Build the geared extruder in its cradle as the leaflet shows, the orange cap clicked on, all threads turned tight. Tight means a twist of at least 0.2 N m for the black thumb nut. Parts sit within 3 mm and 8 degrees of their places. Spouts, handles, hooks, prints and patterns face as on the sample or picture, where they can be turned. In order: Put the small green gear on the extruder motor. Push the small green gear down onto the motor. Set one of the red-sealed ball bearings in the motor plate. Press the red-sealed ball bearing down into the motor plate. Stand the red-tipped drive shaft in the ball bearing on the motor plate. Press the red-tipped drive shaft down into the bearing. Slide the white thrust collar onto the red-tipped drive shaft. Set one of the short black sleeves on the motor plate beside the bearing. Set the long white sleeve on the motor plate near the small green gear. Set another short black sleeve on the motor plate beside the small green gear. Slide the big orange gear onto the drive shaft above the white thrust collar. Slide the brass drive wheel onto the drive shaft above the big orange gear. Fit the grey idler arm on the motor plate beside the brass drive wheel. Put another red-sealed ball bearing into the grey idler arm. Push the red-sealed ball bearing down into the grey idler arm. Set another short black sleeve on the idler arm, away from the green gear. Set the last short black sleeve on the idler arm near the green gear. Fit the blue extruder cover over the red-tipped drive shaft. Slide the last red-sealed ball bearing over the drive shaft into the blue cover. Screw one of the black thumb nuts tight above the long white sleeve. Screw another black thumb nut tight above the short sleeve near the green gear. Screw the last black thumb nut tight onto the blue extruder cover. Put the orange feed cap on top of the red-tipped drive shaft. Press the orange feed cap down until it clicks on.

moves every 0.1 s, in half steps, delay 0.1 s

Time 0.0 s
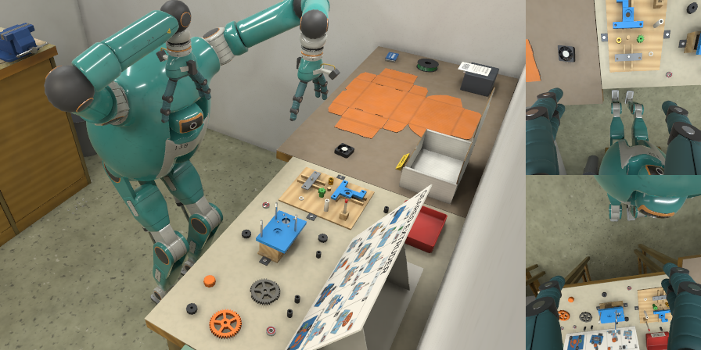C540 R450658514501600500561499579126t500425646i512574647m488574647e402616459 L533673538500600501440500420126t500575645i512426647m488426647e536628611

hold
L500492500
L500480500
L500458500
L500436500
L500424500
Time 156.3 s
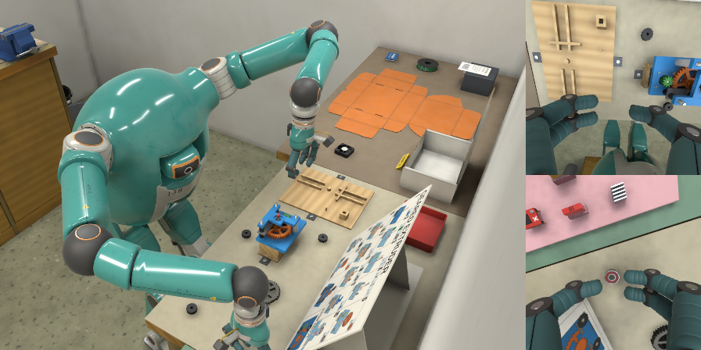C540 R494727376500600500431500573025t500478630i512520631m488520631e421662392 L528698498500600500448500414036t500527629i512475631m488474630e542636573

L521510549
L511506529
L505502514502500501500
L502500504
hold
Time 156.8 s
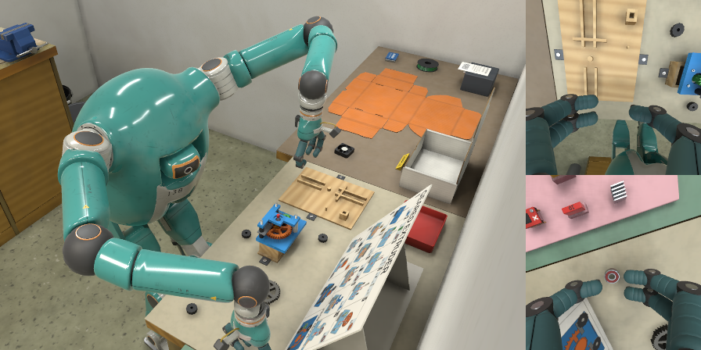C540 R494727376500600500431500573025t500478630i512520631m488520631e421662392 L532699507500600500448500414036t500527629i512475631m488474630e541638581

hold
R500506500
R498510499
R500516497
R500516497
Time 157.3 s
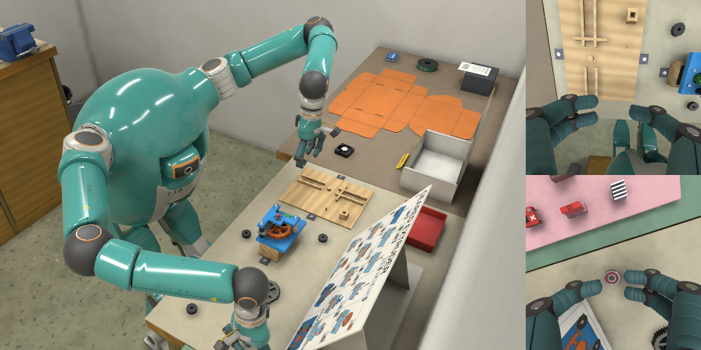C540 R494728376500600500431500573025t500478630i512520631m488520631e421663392 L532700507500600501448500414036t500527629i512475631m488474630e541638581

R501514498497500500500
R500512500
R500506500500500500500
R498502499
hold
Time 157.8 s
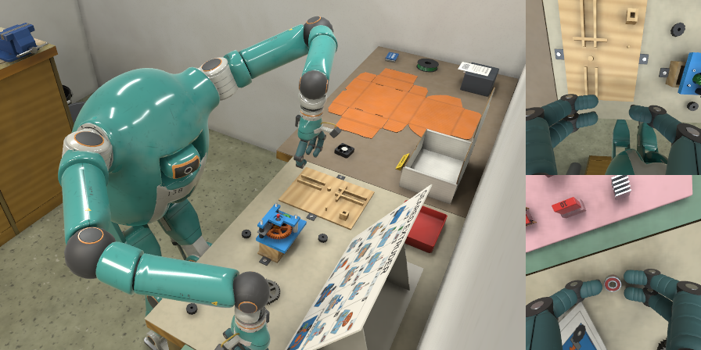C540 R494731376500600500431500573025t500478630i512520631m488520631e421664392 L532699507500600501448500414036t500527629i512475631m488474630e541638581

hold
Rt500506500i500496500m500495500
Ri500495500
Rt500506500i500495500m500495500
Ri500495500m500495500
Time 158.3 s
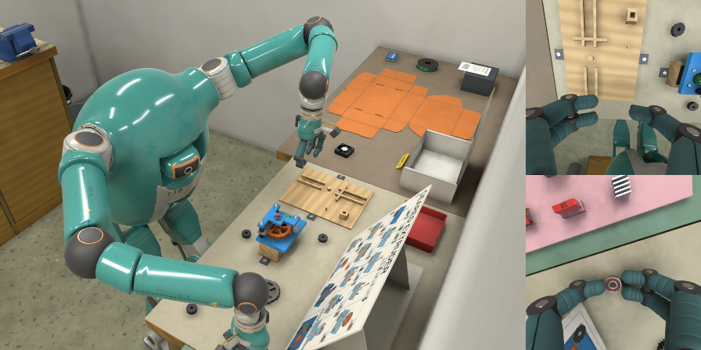C540 R494731376500600500431500573015t500484630i512516631m488516631e421664392 L532699507500600501448500414036t500527629i512475631m488474630e541638581

Rt500503500i500495500m500495500
Rt500498500i500495500m500499499
Rt500499499i500499500m500498499
Rt500503498i500498499m500496498
Rt500506496i500497497m500495497
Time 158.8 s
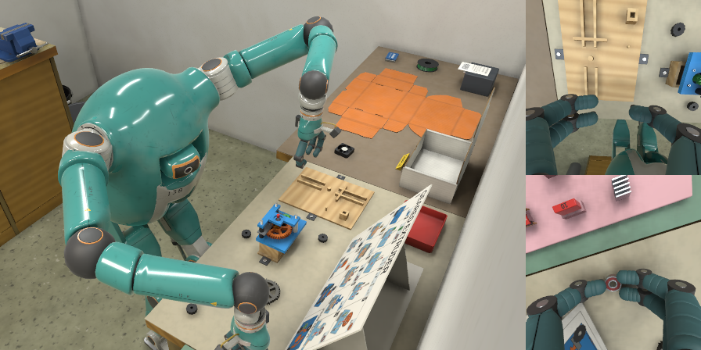C540 R494731375500600500431500573013t500483630i512512631m488514631e421664392 L532699507500600501448500414036t500527629i512475631m488474630e541638581

Rt500507496i500496497m500494497
Rt500508496m500493497
Ri500495498
hold
hold
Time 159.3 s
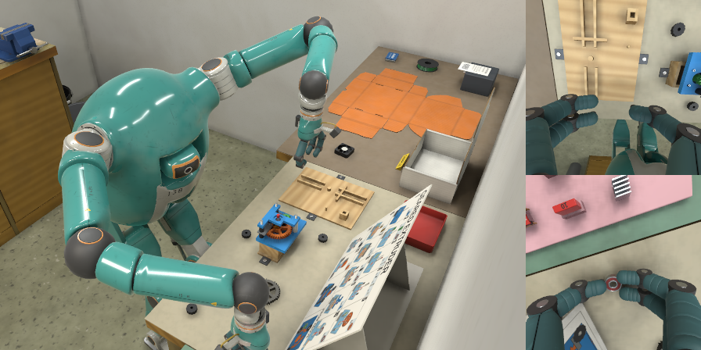C540 R494731376500600500431500573013t500483630i512512631m488514631e421664392 L532699507500600501448500414036t500527629i512475631m488474630e541638581

R500492503t500508495m500492496
R502484507
R506474522t500509495i500494497
R508468542e500474503
R513462565
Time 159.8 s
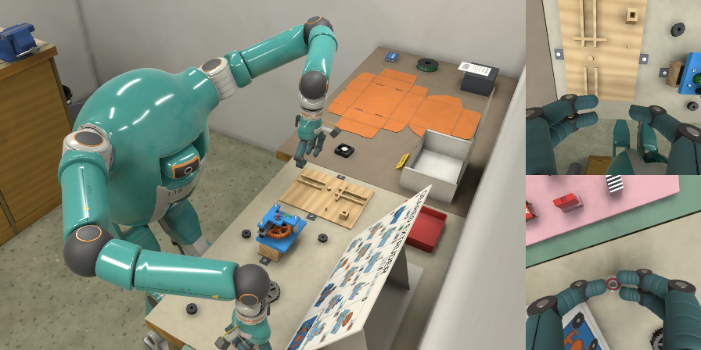C540 R495726380500600500431501573013t500483630i512512631m488514631e421661392 L532699507500600501448500414036t500527629i512475631m488474630e541638581

R517460583
R518464595
R519462600
R521462601
R520464599e537476518
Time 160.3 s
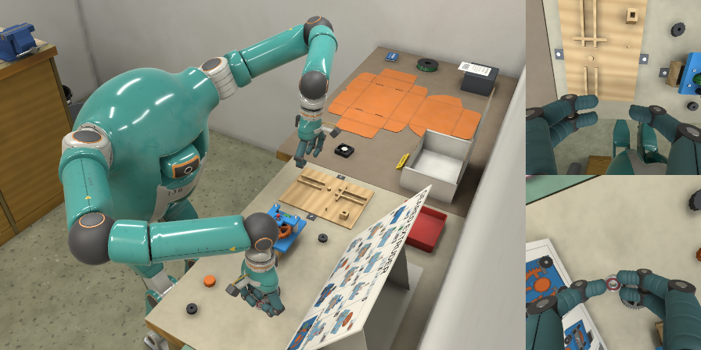C540 R500716405501600499431501573013t500483630i512512631m488514631e425656394 L532700507500600501448500414036t500527629i512475631m488474630e541638581

R521462601
R519462600
R519462600
R519464600
R521464601e554476539
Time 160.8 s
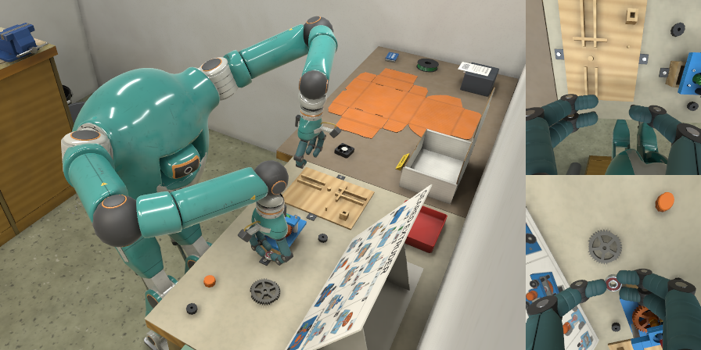C540 R505706433501600499431501573013t500483630i512512631m488514631e437650401 L532699507500600501448500414036t500527629i512475631m488474630e541638581

R520464599e553472543 Le497492500
R519470590e550480543
R516478578e542484540
R510500553
R507506528
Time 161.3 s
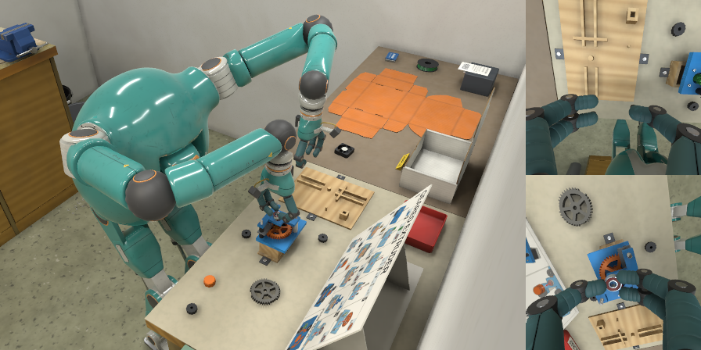C540 R510699455501600499431501573013t500483630i512512631m488514631e449645411 L532699507500600500448500414036t500527629i512475631m488474630e541636581

R503510510
R500502503
hold
hold
R500504500
R502508501
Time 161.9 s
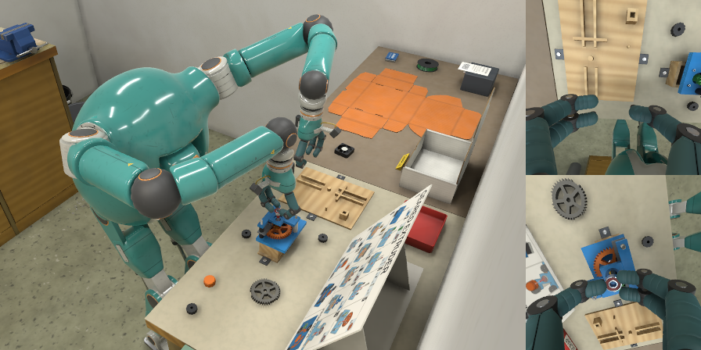C540 R510701456501600500431500573013t500483630i512512631m488514631e450646412 L532699507500600500448500414036t500527629i512475631m488474630e541637581

R502510501
R500508500
R500508500
R500506500
R500504500
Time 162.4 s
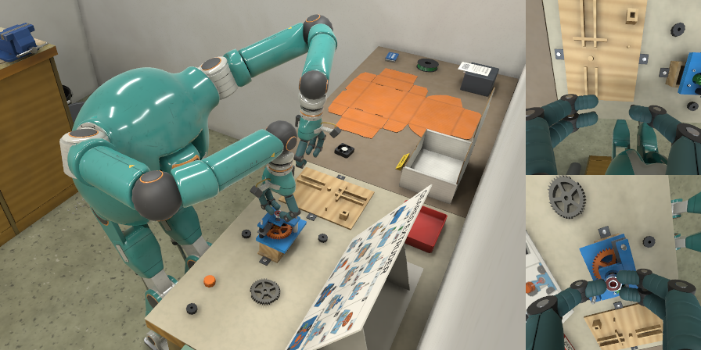C540 R510703457500600500431500573013t500483630i512512631m488514631e450647412 L532699507500600500448500414036t500527629i512475631m488474630e541637581

hold
hold
hold
R501504498t500513492i500491495m500488493
R501508498t500519487i500486492m500483490
R500512500
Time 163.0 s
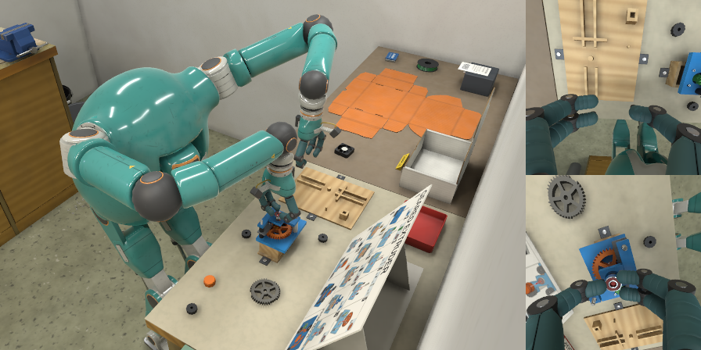C540 R510704456501600500431501573013t500483630i512512631m488514631e450647411 L532699507500600500448500414036t500527629i512475631m488474630e541637581

R498514499t500520487m500482490
R498520499t500520486
R498520499i500486492
R500520500
R500522500
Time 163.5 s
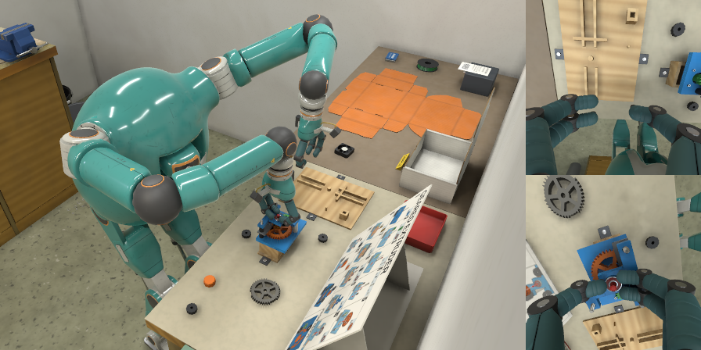C540 R510706456501600500431501573012t500484630i512512631m488515631e450649411 L532699507500600500448500414036t500527629i512475631m488474630e541637581

hold
hold
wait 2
R497512500t500515491i500489494m500486493
R498504499t500505497i500496498m500495498
R500502500t500499500i500501500m500501500
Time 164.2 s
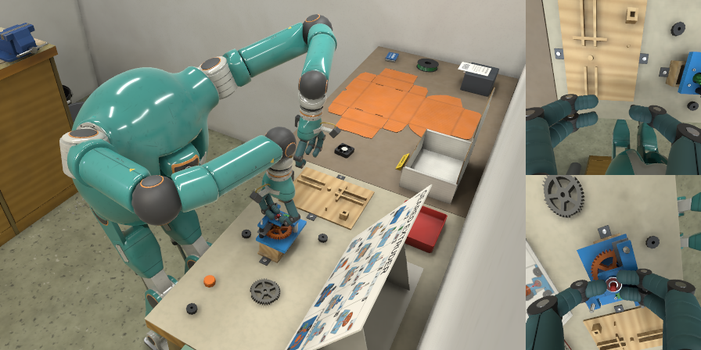C540 R510706456501600500431501573012t500484630i512512631m488514631e450649411 L532700507500600501448500414036t500527629i512475631m488474630e541637581

R500500500t500498500i500502500m500502500
R500488500t500496500i500504500m500504500
R500474500e498480503
R500466500t500499500i500504500e496472505
R500468500e498484503
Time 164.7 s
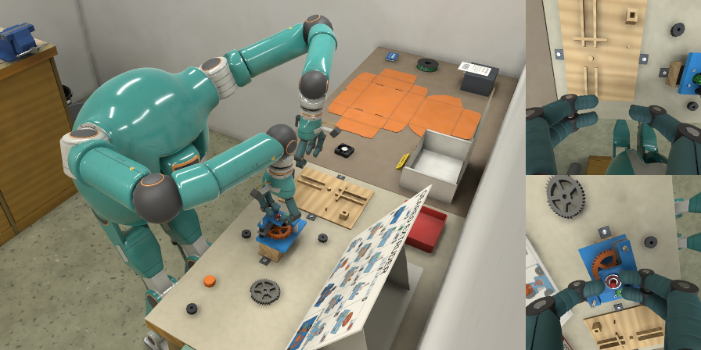C540 R510703456501600500431500573019t500480630i512515631m488518631e450646412 L532700507500600501448500414036t500527629i512475631m488474630e541637581

R500478500m500500499e499492502
Re500500500
hold
hold
hold
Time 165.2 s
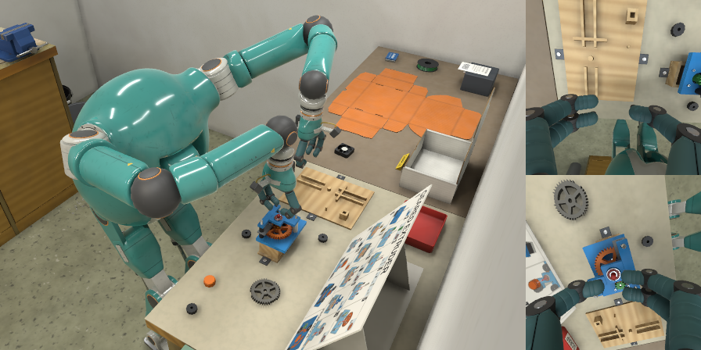C540 R510699456501600500431500573020t500481630i512517631m488518630e450645412 L532699507500600500448500414036t500527629i512475631m488474630e541637581

hold
Rt500499502i500502502m500502502
Rt500487511i500514511m500513511
Rt500469517i500535518m500534518
Rt500455514i500544514m500544514
Rt500459506i500539506m500539506
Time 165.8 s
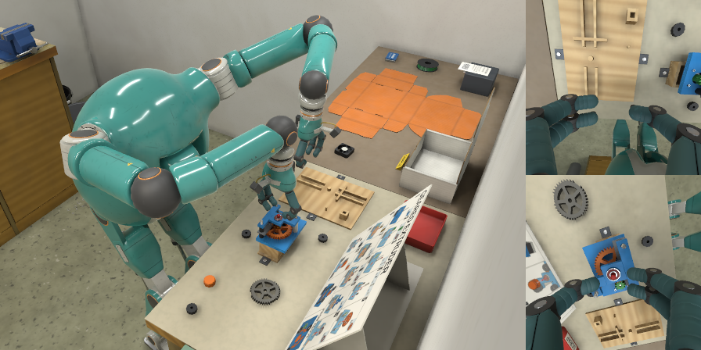C540 R510699456501600500431500573061t500461644i512539646m488539646e450645412 L532699507500600500448500414036t500527629i512475631m488474630e541637581

Rt500473499i500522499
Rt500487498i500514498m500514498
Rt500495498i500507498
Rt500498499m500504499
R497494498t500508499i500491499m500492499
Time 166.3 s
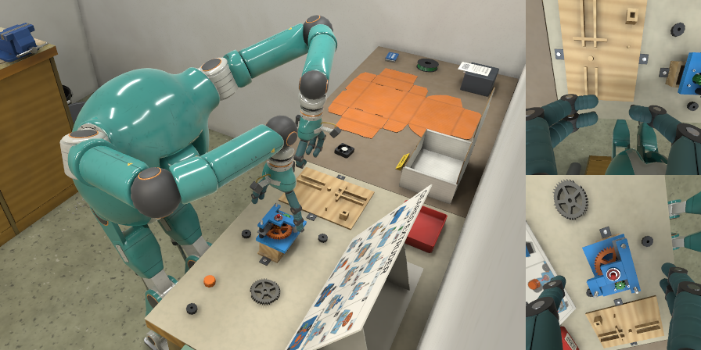C540 R510699456501600500431500573126t500426646i512573647m488573647e450645412 L532699507500600500448500414036t500527629i512475631m488474630e541637581

R495482494t500512500i500488500m500488500
R480480480500498500500t500512500i500489500m500489500
R459490458500496500500t500509500i500489500m500489500
R441504439500494500500t500506500i500489500m500489500e435500450
R434518432500494500500t500505500i500489500m500489500e424504447
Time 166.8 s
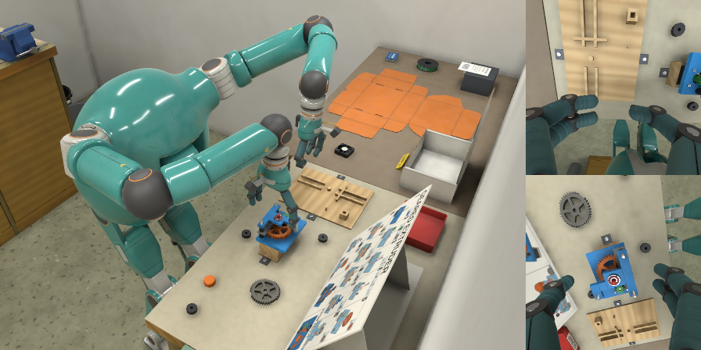C540 R504696450501600500430501571101t500440646i512558647m488558647e441644405 L532700507500600500448500414036t500527629i512475631m488474630e541637581

R431528432500496500500t500506500i500489500m500489500e419514448
R431532432500494503500t500507500i500489500m500489500e418520452
R433528433t500508500i500489500m500489500e416512461
R431530432500494500500t500508500i500488500m500489500e410510466
R431530432500494500500t500508500i500488500m500488500
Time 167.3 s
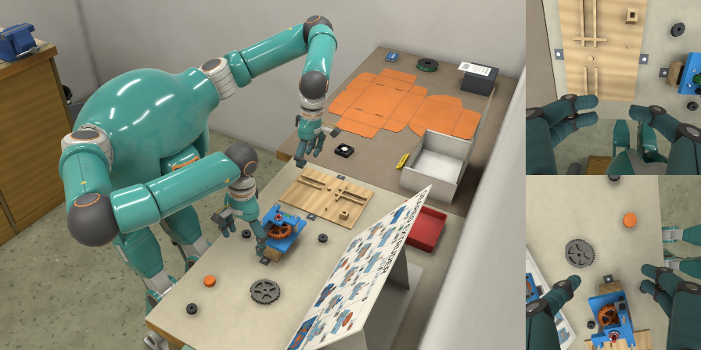C540 R485704431501600500426501568075t500450646i512541647m488542647e417647393 L532699507500600500448500414036t500527629i512475631m488474630e541637581

R431530432499494502500t500509500i500488500m500488500
R432532431499494502500t500509500i500488500m500488500
R434532432500494500500t500509500i500494500m500494500
R441538442502496501500t500511500i500494500m500494500
R452542454500496500500t500512500
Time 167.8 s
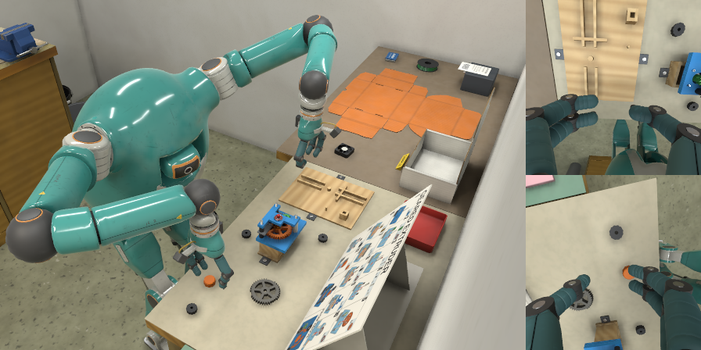C540 R467712413501600500423501563047t500463646i512526647m488527647e394651389 L532699507500600500448500414036t500527629i512475631m488474630e541637581

R469540469t500503499i500497499m500496499
R485532483t500512496i500490497m500489497
R495520496t500503499i500498499m500498499
R500508500t500512497i500493498m500493498
R500502500t500499501i500505501m500505501
